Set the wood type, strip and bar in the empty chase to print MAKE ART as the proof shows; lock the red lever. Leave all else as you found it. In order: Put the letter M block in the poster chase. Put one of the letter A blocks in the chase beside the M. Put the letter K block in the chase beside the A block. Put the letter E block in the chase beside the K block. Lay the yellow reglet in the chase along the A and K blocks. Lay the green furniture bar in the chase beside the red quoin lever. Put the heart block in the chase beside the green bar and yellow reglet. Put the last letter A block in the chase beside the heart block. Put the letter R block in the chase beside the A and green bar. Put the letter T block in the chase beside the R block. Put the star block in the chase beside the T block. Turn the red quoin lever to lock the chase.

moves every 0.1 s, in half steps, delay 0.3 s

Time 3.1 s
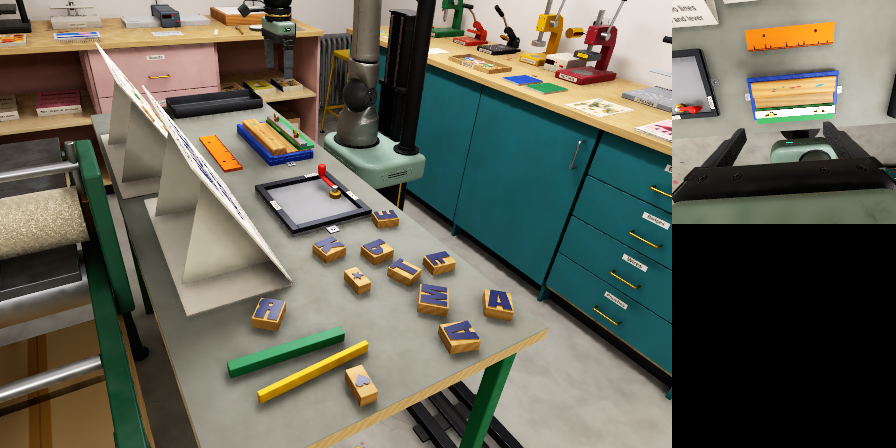C533 R462581568500600500451500587110e523520635

hold
B500502500
B500506500
B500512500
B500519500
B500525500
B500531500
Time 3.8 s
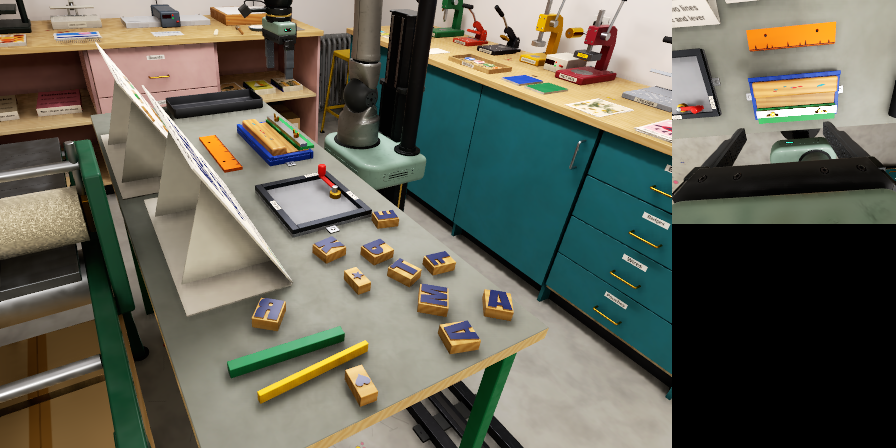C533 R463581566500600500451500587110e524520633

B501536500
B501542500
B500546500
B500551500
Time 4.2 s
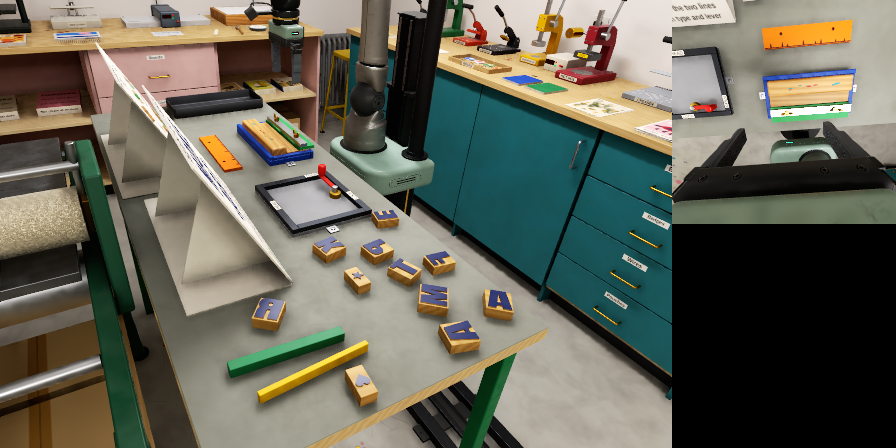C533 R470581554500600500451500587110e530520621

B500555500
B501559500
B501562500
B500565500
